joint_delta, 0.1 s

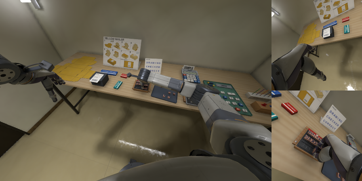R joints 61 38 -70 92 -148 85 -100, 637 -222 45, 0 0 -100, 88 -48 0, 4, tips 15 35 124, 16 62 125, 7 45 62, -10 42 56, -22 42 51. L joints 65 57 -42 121 61 -97 49, 518 260 257, 0 0 -100, -100 0 0, 96, tips 15 12 123, 21 -106 124, 4 -106 125, -13 -107 122, -28 -104 102. Torso joints 642. Base. Camera 127 -21 574, 66 -18 -73, -26 -96 0

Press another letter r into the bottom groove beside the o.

R499500500501499500501496t502517494i503483494m500500500r500500500l500500500 B500500500
